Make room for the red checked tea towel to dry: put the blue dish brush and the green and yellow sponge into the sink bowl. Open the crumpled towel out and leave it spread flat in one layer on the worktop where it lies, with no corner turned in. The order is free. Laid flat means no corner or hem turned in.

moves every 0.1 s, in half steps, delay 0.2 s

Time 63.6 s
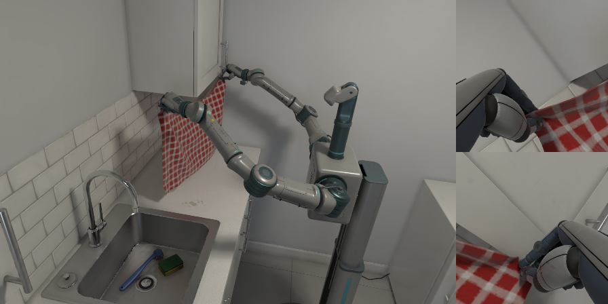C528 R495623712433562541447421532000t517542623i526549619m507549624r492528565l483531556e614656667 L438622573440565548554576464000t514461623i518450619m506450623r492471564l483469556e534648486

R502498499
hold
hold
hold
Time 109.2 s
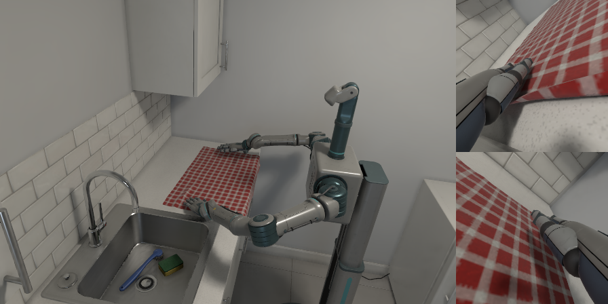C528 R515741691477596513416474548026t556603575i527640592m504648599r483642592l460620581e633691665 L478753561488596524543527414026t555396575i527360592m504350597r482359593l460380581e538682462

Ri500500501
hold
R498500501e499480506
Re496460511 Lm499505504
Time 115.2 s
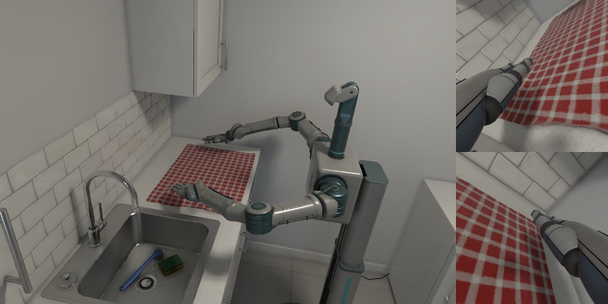C528 R492733699481597512419478554027t556603575i527641591m505649598r483642592l460620581e602665667 L463734563488597522547525416026t556396575i527360592m505351598r482359593l460380581e535675469

R602490487494524495500 L556478459496496498500e531468445
R605492487492522493500 L558478460498496497500e532476449
R603492489494522492500 L558480460498494497500m500500499e536482448
R602492490495522494500 L555478460496494498500m500501500
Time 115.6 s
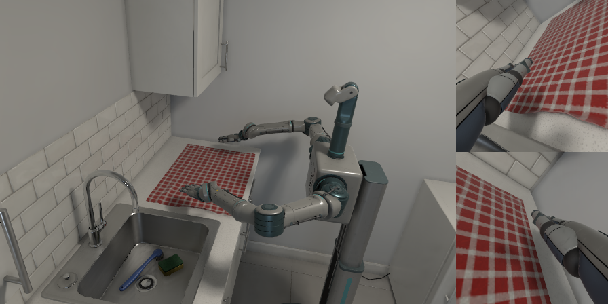C528 R517729696488599511430483569027t556603575i527641591m505651596r483642592l460620581e624672669 L477728553488597519551523417026t556396575i527360592m504350597r482359593l460380581e541666456

R603492489494522495500 L555480460495496496500
R603492489492524493500 L555478460496496495500
R603492489492524493500 L556478459498496497500
R602492490494522495500 L553478461496496498500m500500501
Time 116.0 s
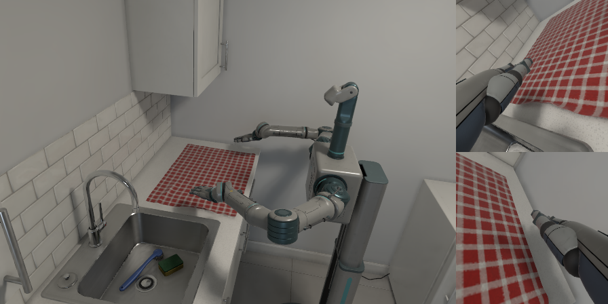C528 R536727693492599509440488579027t556603575i527641591m505651596r483642592l460620581e643683664 L488724546489598517555520419026t556396575i527360592m504350597r482359593l460380581e550662445

R596492489494522495500 L550480463496496498500
R580494491494518495500 L542486469498496497500m500499500
R558496495495512496500 L529490479498498497500
R530500500 L514494489
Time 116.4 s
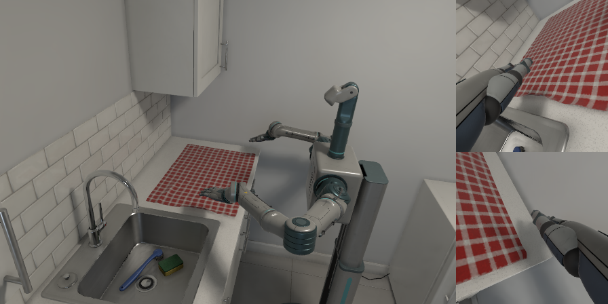C528 R560725690497600505456494590027t556603575i527641591m505651596r483642592l460620581e658690655 L501718536489598515558518421026t556396575i527360592m504350597r482359593l460380581e561662435

R508502501 L503498498499500498500
Lm500500499
hold
hold
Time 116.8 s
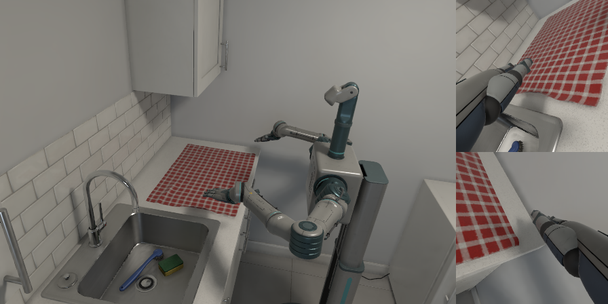C528 R566725690498600503459496591027t556603575i527641591m505651596r483642592l460620581e664691650 L504717534490599514559517421026t556396575i527360592m504350597r482359593l460380581e565663432

hold
hold
R501500502
hold
hold
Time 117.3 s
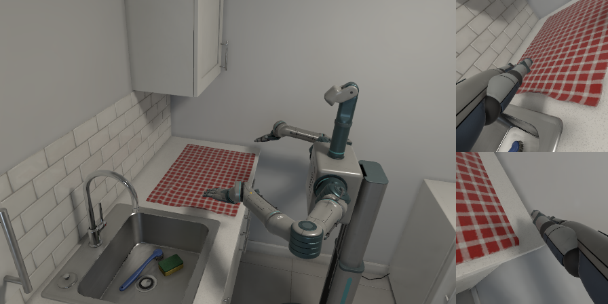C528 R566725690498600503459496591027t556603575i527641591m505651596r483642592l460620581e663691651 L504717534491599514559517421027t556396575i527360592m504349596r482359593l460380581e564663433

hold
L488516507501508502500
L475532516505518504500
R497500500 L461548524508526504500e463518524
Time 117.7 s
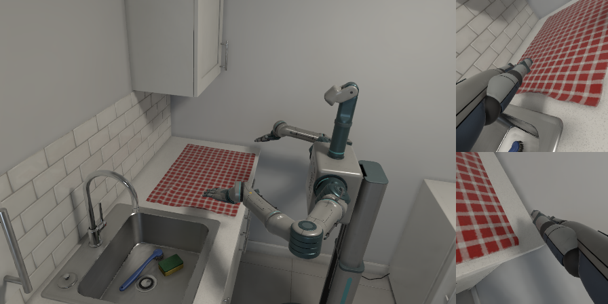C528 R566725690498600503459496591027t556603575i527641591m505651596r483642592l460620581e664691650 L504717534491599514559517421027t556396575i527360592m504349596r482359593l460380581e564663433

L450558527508530504500
L447560529509532506500
L447560529512534506500
L449562528511534504500
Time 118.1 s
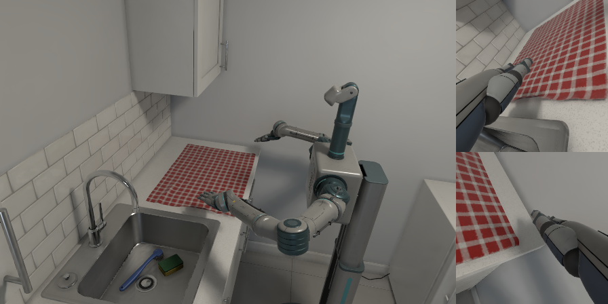C528 R566724690498600503459496591027t556603575i527641591m505651596r483642592l460620581e663691651 L495729540492597521540522411027t556396575i527360592m504349596r482359593l460380581e556666438

L450564527511532504500
L461564521508524504500
L473564510505516504500
L485552493
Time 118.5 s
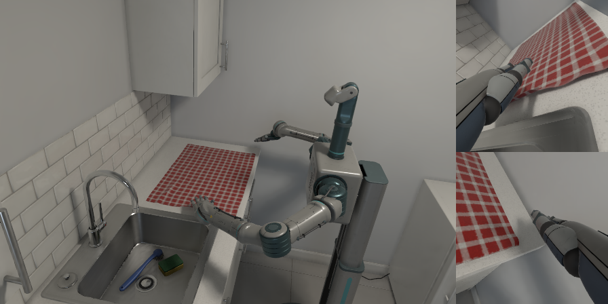C528 R566724690498600503459496591027t556603575i527641591m505651596r483642592l460620581e663691651 L486741545495596529519529406027t556396575i527360592m504349596r482359593l460380581e546679449

L493538480500502500500
L494520472500500500500
L492510469
L494510472
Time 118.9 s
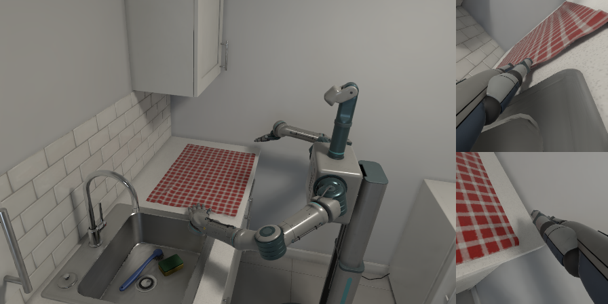C528 R566724690498600503459496591027t556603575i527641591m505651596r483642592l460620581e663691651 L482753544497595532511532406027t556396575i527360592m504349596r482359593l460380581e544687454

L496512481
L497508490e506512498
Le504510499
R500500500
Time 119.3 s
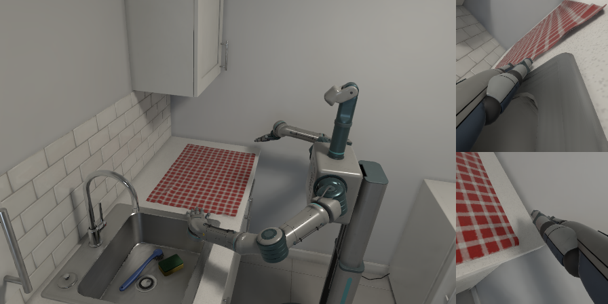C528 R566724690498600503459496591027t556603575i527641591m505651596r483642592l460620581e663691651 L480755539497595532511532406027t556396575i527359591m505348595r482358593l460380581e546688453

Lm500502502
hold
Li500501502m500504504
hold
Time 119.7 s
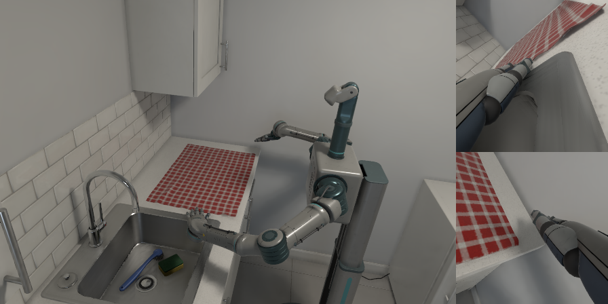C528 R566724690498600503459496591027t556603575i527641591m505651596r483642592l460620581e663691650 L481755539497595532511532406028t556396575i527359591m505348594r482358592l460380581e546690452

Li500502502m500504505
Lm500504505
hold
Lm499505505
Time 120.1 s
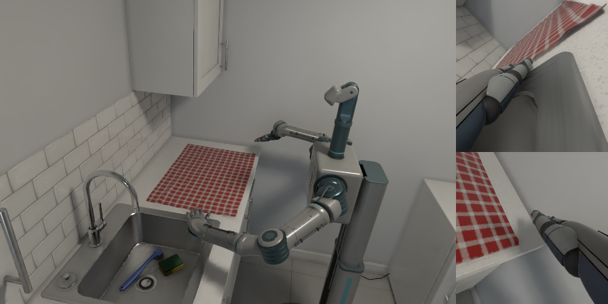C528 R566724690498600503459496591027t556603575i527641591m505651596r483642592l460620581e663691650 L480755539497595532511533406027t556396575i527359592m505349595r482358593l460380581e546690452

Lm499505506
L500500500
L502480499
L498456501m500505506
L491434514497492500500i500499500m500501501
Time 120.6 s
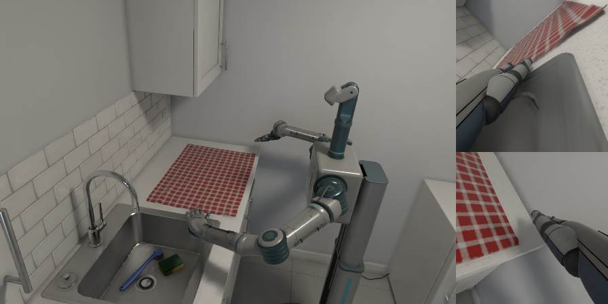C528 R566724690498600503459496591027t556603575i527641591m505651596r483642592l460620581e663691650 L481755539497595532511533406026t556396575i527360592m504350596r482359593l460380581e546690452

L484430529497482500500m500497497
L476450545499472498500i500499499m500496496
L469478555499466498500
L463492562496464498500i500499499
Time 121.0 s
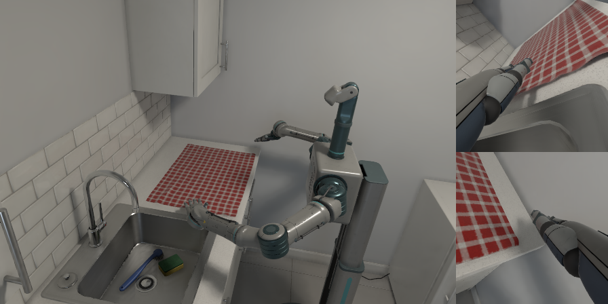C528 R566724690498600503459496591027t556603575i527641591m505651596r483642592l460620581e663691651 L477741543494595530521531407025t556396575i527360593m504352599r482359593l460380581e545682451

L463496562496462498500i500501500m500499499
L465496563497462500500i500501500e465424570
L467496564497462500500m500499499e466398602
L470498557497466500500
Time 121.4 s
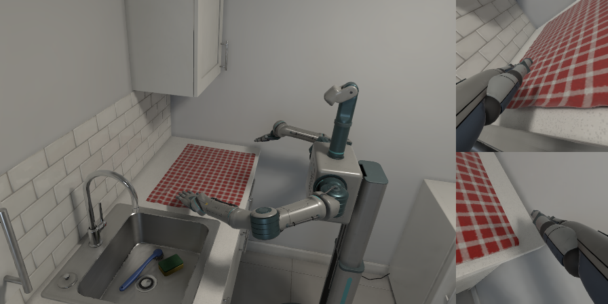C528 R566724690498600503459496591027t556603575i527641591m505651596r483642592l460620581e663691651 L469739556488596525546528416026t556396575i527360592m504350597r482359593l460380581e539672460

L467496547497470500500i500500501e498378666
L460492540496468501500e519414667
L459492545496464501500i500499500e532450668
L461492548498466501500
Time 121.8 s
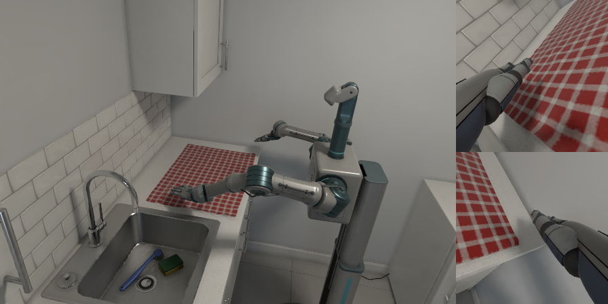C528 R566725690498600503459496591027t556603575i527641591m505651596r483642592l460620581e663691651 L463738568484597520566526429026t556396575i527360593m504349596r482359593l460380581e534649487

L472494546498472501500
L482496533498482501500
L492498516498492501500i500499499
hold
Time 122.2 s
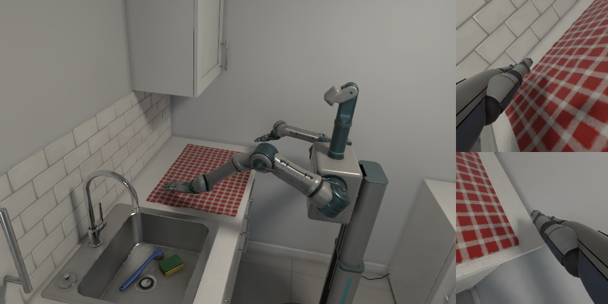C528 R566724690498600503459496591027t556603575i527641591m505651596r483642592l460620581e663691651 L455737577480597515580525446027t556396575i527360592m504349596r482359593l460380581e540643517

hold
L501502502
L495508506
L482518513500498500500
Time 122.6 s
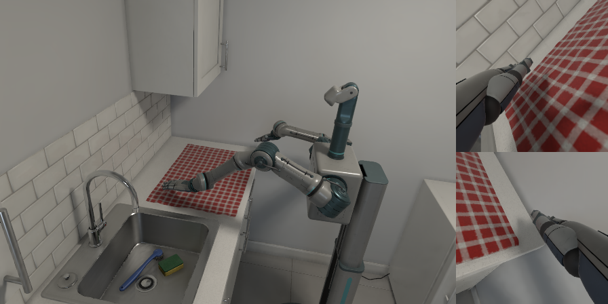C528 R566724690498600503459496591027t556603575i527641591m505651596r483642592l460620581e663691651 L455736578479597514581525447027t556396575i527359591m504349596r482359593l460380581e542644521

L469532518500494500500
L461544524500494500500
L465550523500496500500
L476550515500496500500
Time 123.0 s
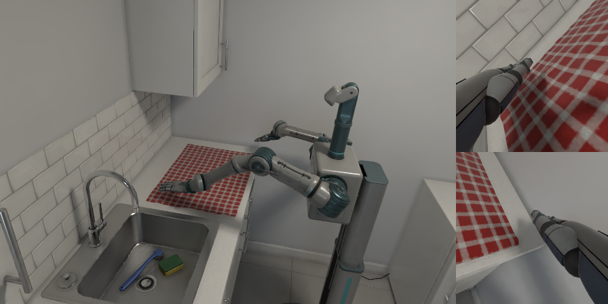C528 R566724690498600503459496591027t556603575i527641591m505651596r483642592l460620581e663691651 L451740581479597514582525449027t556396575i527359591m504349596r482359593l460380581e540650523

L487544509
L495536504
L498524501
L500512500
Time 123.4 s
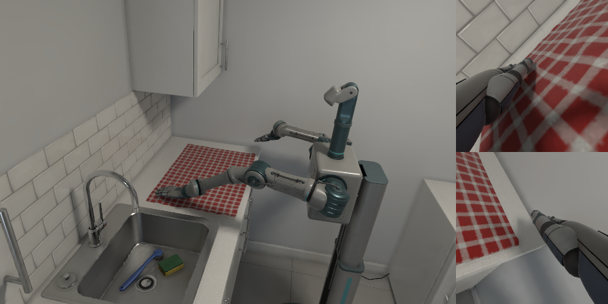C528 R566724690498600503459496591027t556603575i527641591m505651596r483642592l460620581e663691651 L445752584479597513584525451027t556396575i527359591m504349596r482359593l460380581e538666525

L500508500
L496508501
L493508500m501502503r500502502
L493506500m501503503
